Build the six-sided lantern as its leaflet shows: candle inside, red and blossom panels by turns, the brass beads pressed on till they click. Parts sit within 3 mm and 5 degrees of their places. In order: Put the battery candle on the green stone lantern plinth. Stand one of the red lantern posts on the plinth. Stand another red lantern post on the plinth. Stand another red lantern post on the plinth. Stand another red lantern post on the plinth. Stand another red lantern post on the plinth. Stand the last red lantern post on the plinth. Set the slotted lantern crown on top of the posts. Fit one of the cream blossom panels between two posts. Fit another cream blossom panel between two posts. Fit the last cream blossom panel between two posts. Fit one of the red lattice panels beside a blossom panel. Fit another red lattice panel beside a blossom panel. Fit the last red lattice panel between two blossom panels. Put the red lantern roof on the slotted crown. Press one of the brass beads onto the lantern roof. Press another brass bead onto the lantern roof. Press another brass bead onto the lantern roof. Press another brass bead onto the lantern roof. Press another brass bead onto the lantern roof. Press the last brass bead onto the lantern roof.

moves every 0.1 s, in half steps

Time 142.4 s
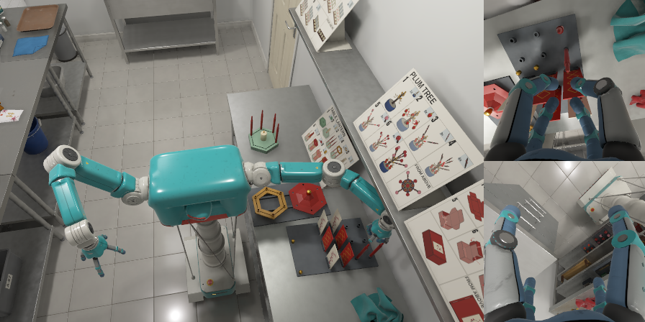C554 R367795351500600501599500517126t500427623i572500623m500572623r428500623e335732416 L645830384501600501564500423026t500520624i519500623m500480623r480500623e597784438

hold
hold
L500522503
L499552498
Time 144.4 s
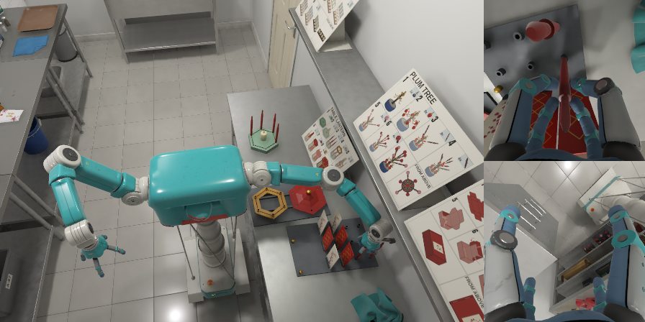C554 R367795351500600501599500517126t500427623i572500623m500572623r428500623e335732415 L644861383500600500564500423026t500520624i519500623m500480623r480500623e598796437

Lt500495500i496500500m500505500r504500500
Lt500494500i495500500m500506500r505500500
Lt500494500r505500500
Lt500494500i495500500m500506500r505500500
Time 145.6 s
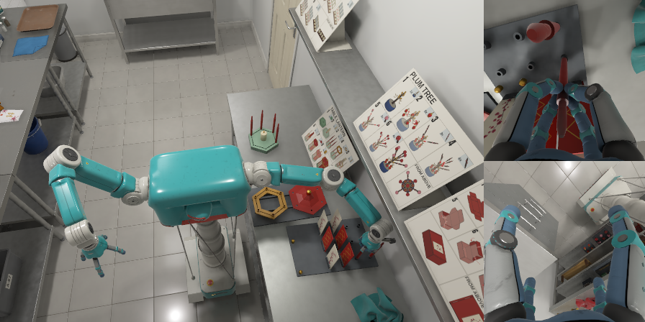C554 R367795351500600501599500517126t500427623i572500623m500572623r428500623e335732415 L644860383500600500564500423008t500509623i512500623m500488624r490500623e598796437

L492442493499500496500m500527482
L472440466502500486500m500527483
L448450439506500475500r521500486
L438458426507500470500
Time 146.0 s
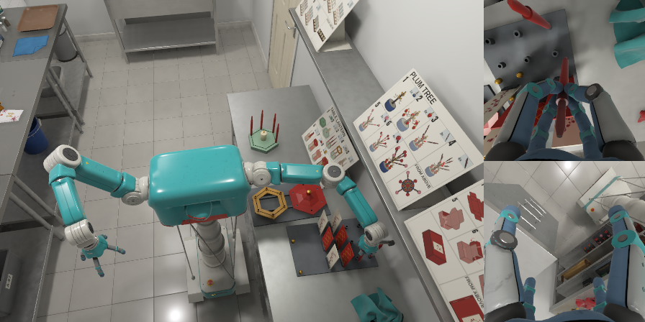C554 R367795351500600501599500517126t500427623i572500623m500572623r428500623e335732415 L636848374514599503563493423007t500509623i512500623m500488624r491500622e597790437

L436462423504500469500
L435462421504500469500
L433464423504500472500
L427470428503500480500
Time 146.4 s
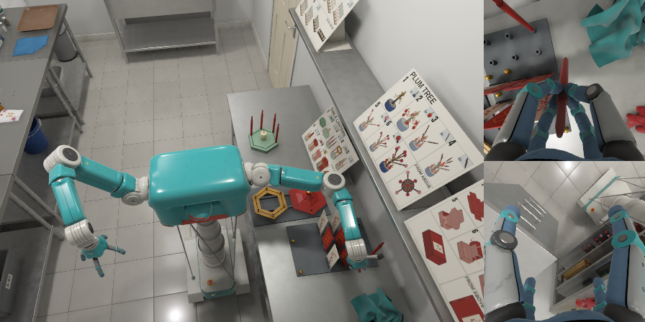C554 R367795351500600501599500517126t500427623i572500623m500572623r428500623e335732415 L622841356535594506561482423007t500509623i512500623m500488624r491500622e596792427

L422478434
L415488442500500503500m501527482
L413496448500500513500
L411498450496500518500i475499484m501527482r521499486
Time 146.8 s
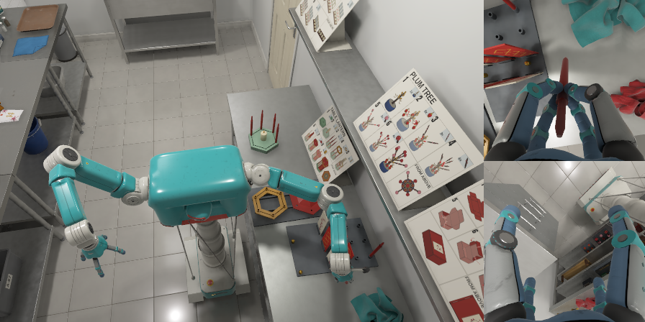C554 R367795351500600501599500517126t500427623i572500623m500572623r428500623e335732415 L606839345533594506561483423007t500509623i512500623m500488624r491500622e592795413

L408500449496500521500i475499484m501527482r521499486
L409500451497500520500i475499484m501527482r521499486
L409500451497500520500i475499484m502527482r521499486e473500448
L409500451497500520500i475499483m502527482r521499486
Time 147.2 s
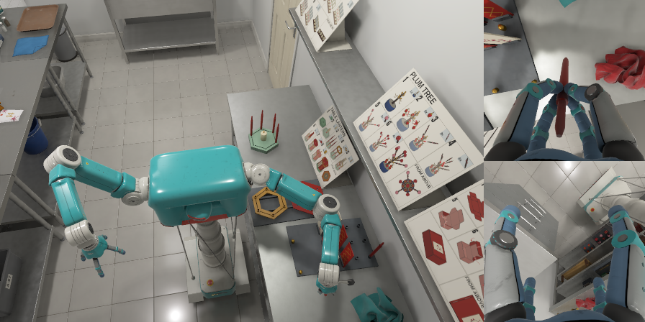C554 R367795351500600501599500517126t500427623i572500623m500572623r428500623e335732415 L585840333519598503563491423007t500509623i512500623m500488624r491500622e587798402

L409498451495502519500t501483490i475499483m502527482r521499486
L415498452496502518500t501483490i475499483m502527482r521499486
L422498457498500517500t501483490i475499483m502527482r521499486
L436500466498500514500t501483490i475499483m502527482r521499486
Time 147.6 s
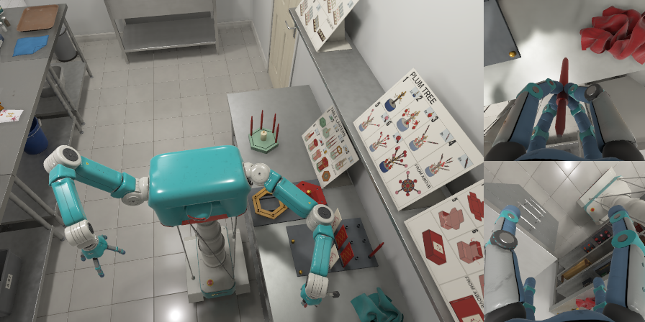C554 R367795351500600501599500517126t500427623i572500623m500572623r428500623e335732415 L564840321504600501564498423007t500509623i512500623m500488624r491500622e579800391

L455498477497500510500t501483490i475499483m502527482r521499486
L477498490t501483490i475499483m502527482r521499486
L494498499498500501500t501483490i475499483m502527482r521499486
Lt501483490i475499483m502527482r521499486
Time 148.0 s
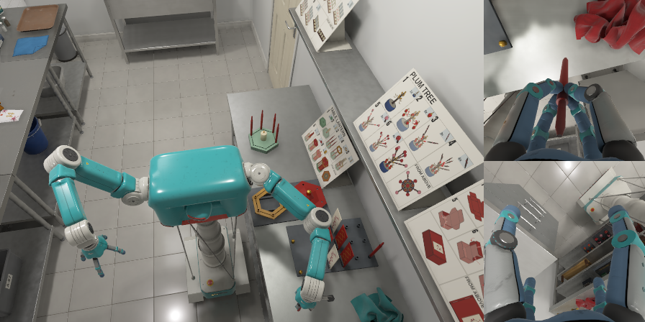C554 R367795351500600501599500517126t500427623i572500623m500572623r428500623e335732415 L560841319500600500564500423007t500509623i512500623m500488624r491500622e576800388

Lt501483490i475499483m502527482r521499486
Lt501483490i475498483m503527482r521498486
Lt501483490i475498483m503527482r521498486 B498500500
Lt501483490i475498483m503527482r521498486 B494500500
L500496503t501483490i475498483m503527482r521498486 B489500500
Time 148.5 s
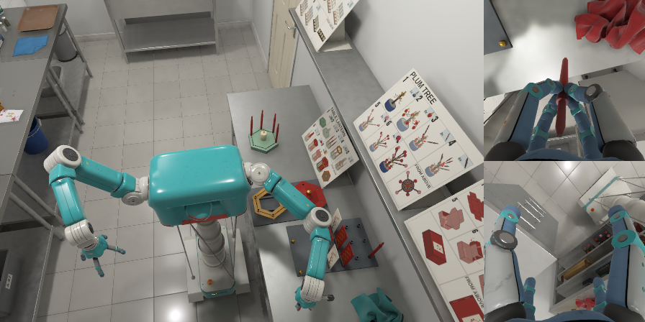C554 R367795352500600501599500517126t500427623i572500623m500572623r428500623e335732416 L560841319500600500564500423007t500509623i512500623m500488624r491500622e576800389

Lt501483490i475498483m503527482r521498486 B484500500
Lt501483490i475498483m503527482r521498486 B479500500
Lt501483490i475498483m503527482r521498486 B474500500
Lt501483489i475498483m503527481r521498486 B470500500
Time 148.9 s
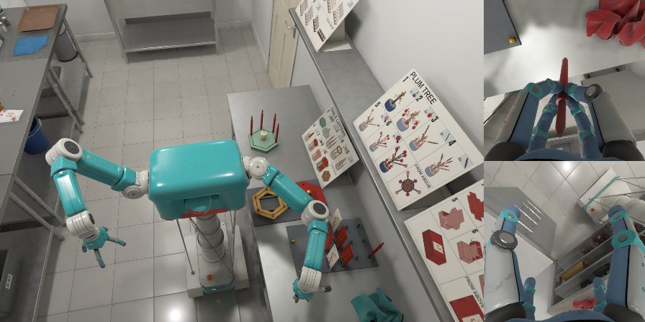C554 R365795361500600501599500517126t500427623i572500623m500572623r428500623e333732425 L558841328500600500564500423007t500509624i512500623m500488624r491500622e574800398

Lt501483489i475498483m503527481r521498486 B466500500
Lt501484489i475498482m503527481r520498486 B462500501
Lt501484490i474498483m503527482r520498487 B458500501
Lt501484490i474498483m503527482r520498487 B454500501
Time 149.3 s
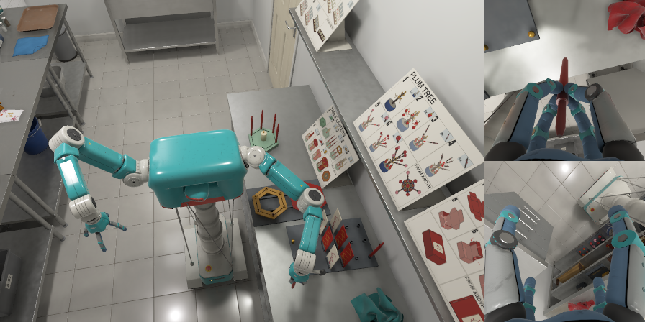C554 R362795378500600501599500517126t500427623i572500623m500572623r428500623e331732442 L555841345500600500564500423007t500509623i512500623m500488624r491500622e571800414

Lt501484490i475498483m503527481r520498486 B449500501
Lt501484490i475498483m503527482r520498487 B447500501
Lt501484490i475498482m503527481r520498486 B443500501
Lt501484490i475498482m503527481r520498486 B440500501
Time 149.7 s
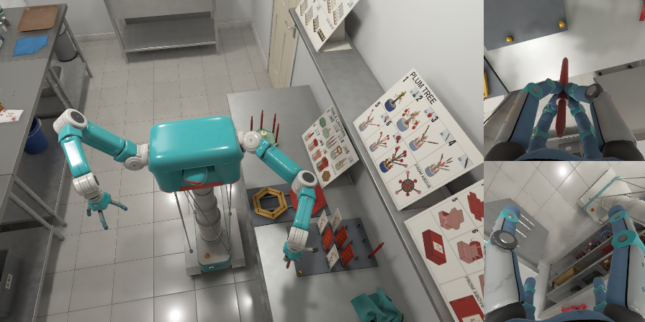C554 R358795401500600501599500517126t500427623i572500623m500572623r428500623e326732465 L551841368500600500564500423007t500509623i512500623m500488624r491500622e567800437

Lt501484490i475498482m504527481r520498486 B438500501
Lt501484490i475498483m504527481r520498486 B435500501
Lt501484490i475498483m504527481r520498486 B434500501
Lt501484490i475498483m504527481r520498486 B431500501
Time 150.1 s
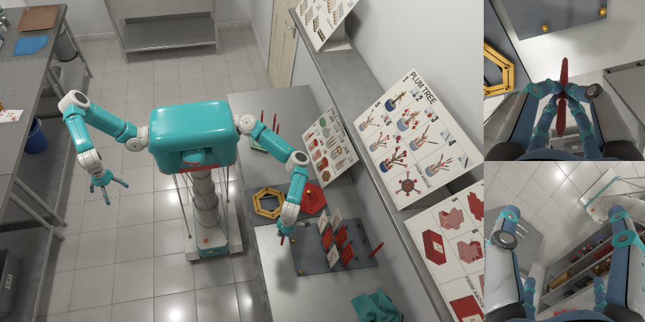C554 R353795429500600501599500517126t500427623i572500623m500572623r428500623e322732493 L547841397500600500564500423007t500509623i512500623m500488624r490500622e562800466

Lt501484490i475498483m504527481r520498486 B430500501
Lt501484490i475498483m504527481r520498487 B429500501
Lt501484490i475498483m504527481r520498487 B427499501
Lt501484490i475498483m504527481r520498487 B426499501
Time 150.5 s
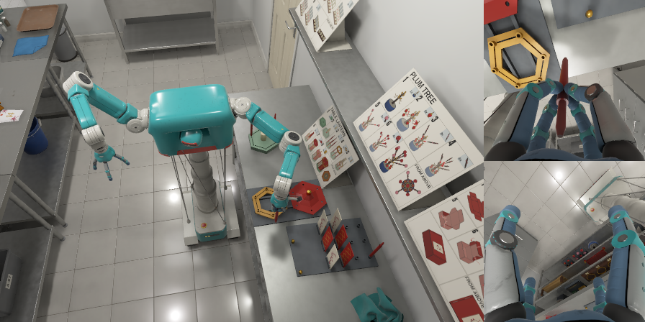C554 R348795460500600501598500518126t500427623i572500623m500572623r428500623e316732524 L542841428500600500564500423007t500509623i512500623m500488624r490500622e557800498

Lt501484490i475498483m504527481r520498487 B427500499
Lt501484490i475498483m504527481r520498487 B426500499
Lt501484490i475498483m504527481r520497487 B427500499
Lt501484490i475498483m504527481r520497487 B428500499
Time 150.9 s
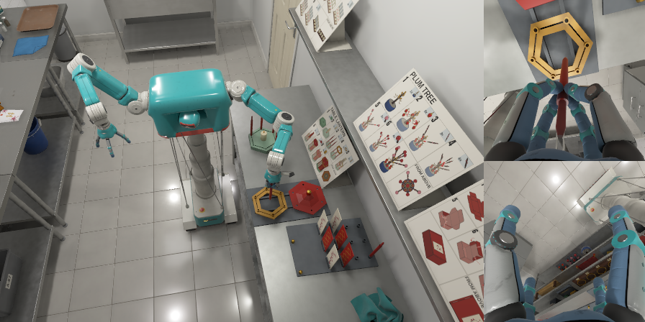C554 R342795493500600501598500518126t500427623i572500623m500572623r428500623e310732556 L536841461500600500564499423007t500509623i511500623m500488624r490500623e551800530

Lt501484490i475498483m504527481r520497487 B428500500
Lt501484490i475498483m504527481r520497487 B428500500
Lt501484490i475498483m504527481r520497487 B431500500
Lt501484491i475497483m504527481r519497487 B433500500
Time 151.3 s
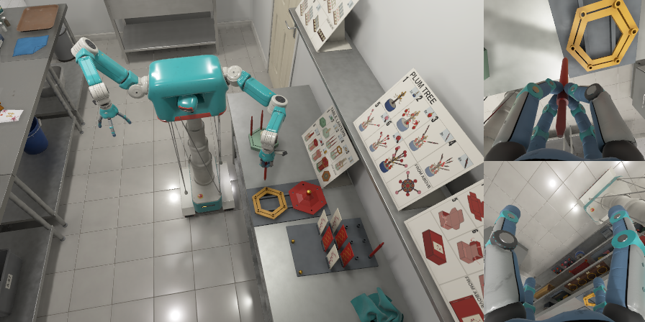C554 R337795520500600501598500518126t500427623i572500623m500572623r428500623e305732587 L531840489500600500564499423007t500509623i511500623m500488624r490500623e546800561

Lt501484491i475497483m504527481r519497487 B435500500
Lt501484491i475497483m504527481r519497487 B437500500
Lt501484490i475497483m504527481r519497487 B439500501
Lt501484490i475497483m504527481r519497487 B442500501
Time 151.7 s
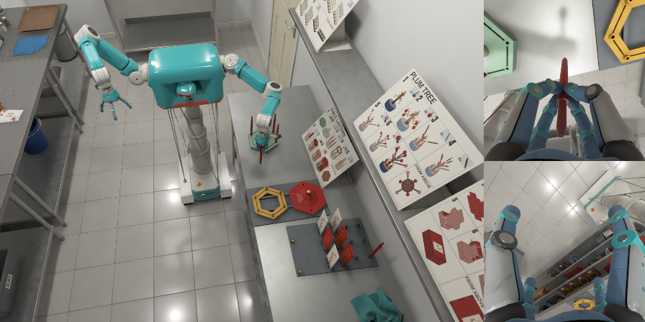C554 R332795551500600501598500518126t500427623i572500623m500572623r428500623e300732615 L525840520500600500564499423008t500509624i511500623m500488624r490500623e541800589

Lt501484490i475497483m504527481r519497487 B446500501
Lt501484490i475497483m504527481r519497487 B449500501
Lt501484490i475497483m504527481r519497487 B453500501
Lt501484490i475497483m504527481r519497487 B457500501
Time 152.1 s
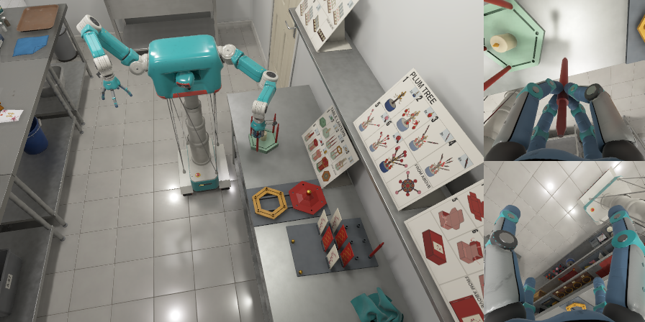C554 R328795574500600501598500518126t500427623i572500623m500572623r428500623e296732637 L521840542500600500564499423007t500509623i511500623m500488624r490500623e537800612

Lt501484491i475497483m504527481r519497488 B460500501
Lt501484491i475497483m504527481r519497488 B464500501
Lt501484491i475497483m504527481r519497488 B469500502
Lt501484490i475497482m504527481r519497487 B473500502
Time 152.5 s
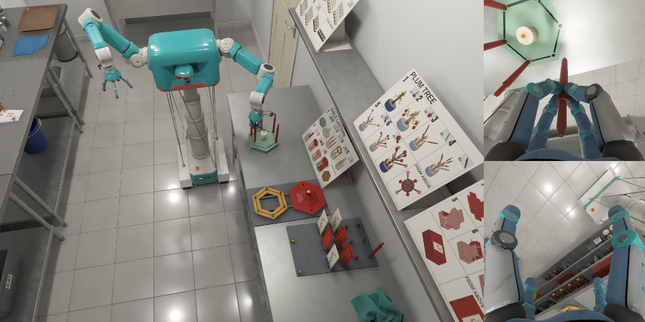C554 R325795590500600501598500518126t500427623i572500623m500572623r428500623e293732653 L519840558500600500564499423008t500509624i511500623m500488624r490500623e534800628

Lt502484490i475497482m504527481r519497487 B478500501
Lt502484490i475497482m504527481r519497487 B483500501
Lt502484490i475497483m505527481r519497488 B487500501
Lt502484491i475497483m505527481r519497488 B492500501
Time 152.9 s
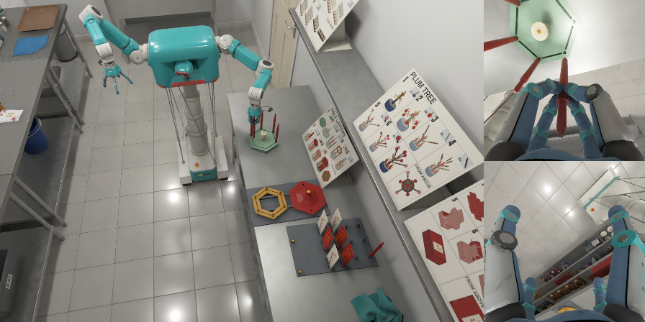C554 R324795597500600501598500518126t500427623i572500623m500572623r428500623e291732661 L517840566500600500564499423007t500509623i511500623m500488624r490500623e533800636

Lt502484491i475497483m505527481r519497488 B497500500
Lt502484491i475497483m505527481r519497488
Lt502484490i475497483m505527481r519497488
Lt502484490i475497483m505527481r519497488
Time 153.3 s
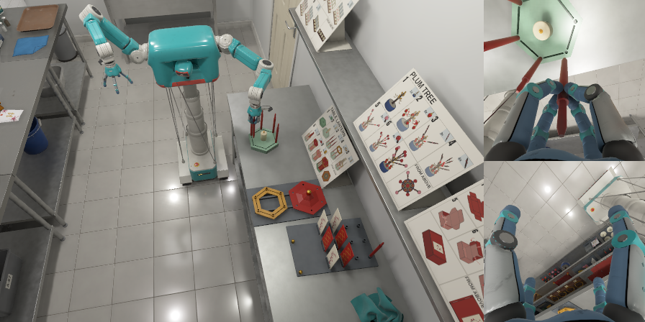C554 R324795598500600501598500518126t500427623i572500623m500572623r428500623e291732662 L517841567500600500564499423008t500509624i511500623m500488624r490500623e532800637

Lt502484490i475497483m505527481r519497488
Lt502484491i475497483m505527481r519497488
Lt502484491i475497483m505527481r519497488
Lt502484491i475497483m505527481r519497488
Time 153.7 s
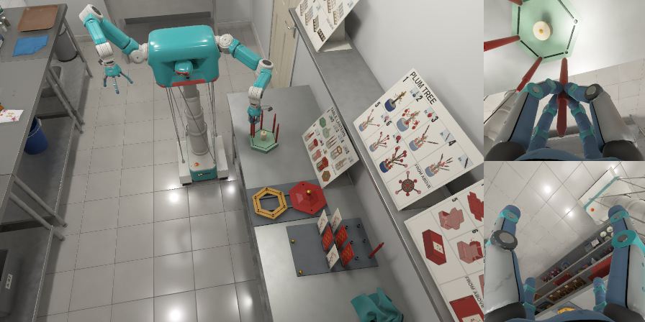C554 R324795598500600501598500518126t500427623i572500623m500572623r428500623e291732662 L517841567500600500564499423008t500509624i511500623m500488624r490500623e532800637

Lt502484490i475497482m505527481r519497488
Lt502484490i475497482m505527481r519497488
L500500500t502484490i475497483m505527481r519497488
L503516498501500502500t502484491i475497483m505527481r519497488
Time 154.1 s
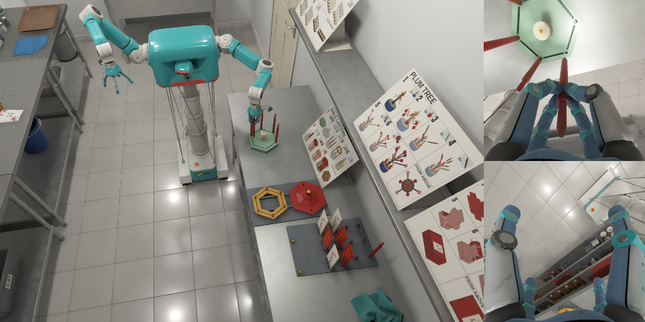C554 R324795598500600501598500518126t500427623i572500623m500572623r428500623e291732662 L517841567500600500564499423007t500509624i511500623m500488624r490500623e532800636

L507534492502500503500t502485491i475497483m505527481r519497488
L506546491502500503500t502485490i475497482m505527481r518497488
L505548494502500503500t502484490i475497482m505527481r518497488
L503542498t502484490i475497482m505527481r518497488
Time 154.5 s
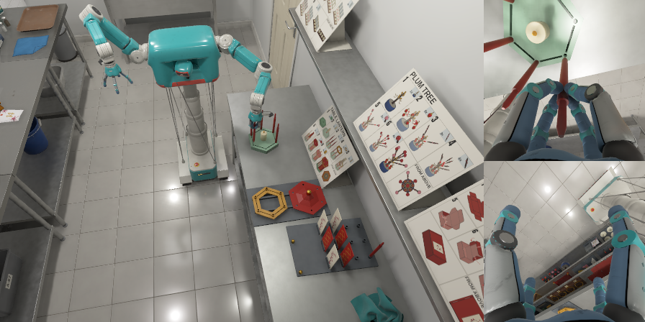C554 R324795598500600501598500518126t500427623i572500623m500572623r428500623e291732662 L518850565498600502564503423008t500509623i511500623m500488624r490500623e530804635

L502532499t502485491i475497483m505527481r518497488
L500516500t502485491i475497483m505527481r518497488
L498504501t502485491i475497483m505527481r518497488
Lt502485491i475497483m505527481r518497488
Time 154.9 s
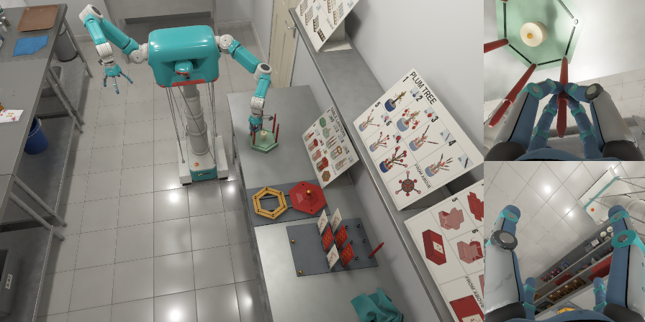C554 R324795598500600501598500518126t500427623i572500623m500572623r428500623e291732662 L519855565498600502564503423008t500509623i511500623m500488624r490500623e530807635

Lt502485491i475497483m505527481r518497488
Lt502485491i475497483m505527481r518497488
Lt502485491i475497483m505527481r518497489
Lt502485491i475497483m505527481r518497489
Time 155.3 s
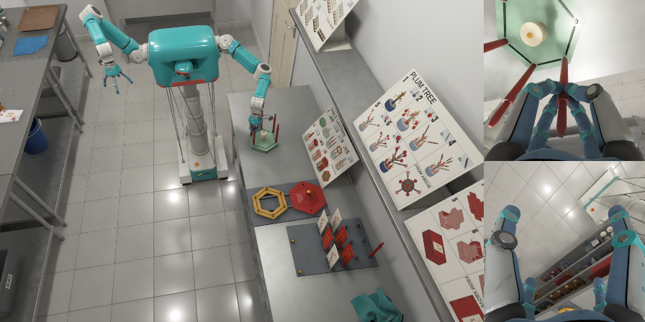C554 R324795598500600501598500518126t500427623i572500623m500572623r428500623e291732662 L519855565498600502564503423008t500509623i511500623m500488624r490500623e530807635

L500496503t502485491i475497483m505527481r518497489
Lt502485491i475497483m505527481r518497489
Lt502485491i475497482m505527481r518497488
L501496502t502485491i475497482m505527481r518497488
Lt502485491i475497483m505527481r518496489
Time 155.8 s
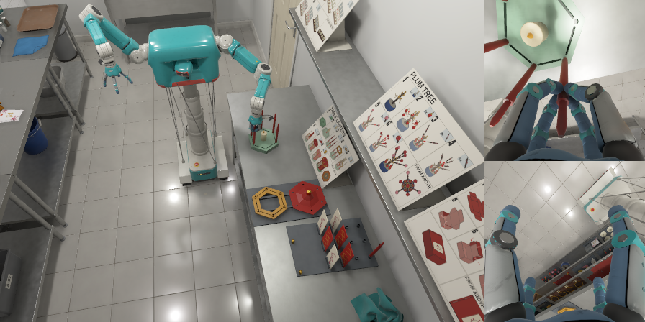C554 R324795598500600501598500518126t500427623i572500623m500572623r428500623e291732662 L519855565498600502564503423008t500509623i511500623m500488624r490500623e530807635

Lt502485491i475497483m505527481r518496489
L498500501t502485491i475497483m505527481r518496489
L497502502t502485491i475497483m505527481r518496489
L497502502t502485491i475497483m505527481r518496489
L498504501t502485491i475497482m505527481r518496488
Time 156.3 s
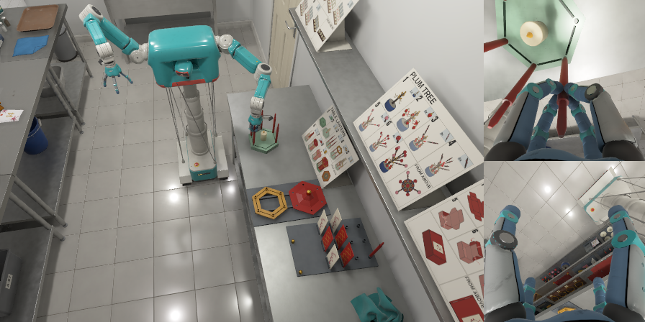C554 R324795598500600501598500518126t500427623i572500623m500572623r428500623e291732662 L518856565498600502564503423008t500509623i511500623m500488624r490500623e530807635

L500506500t502485491i475497482m505527481r518496488
L501508502t502485491i475497483m505527481r518496489
L501508502t502485491i475497483m505527481r518496489
L501510502501500502500t502485491i475497483m505527481r518496489
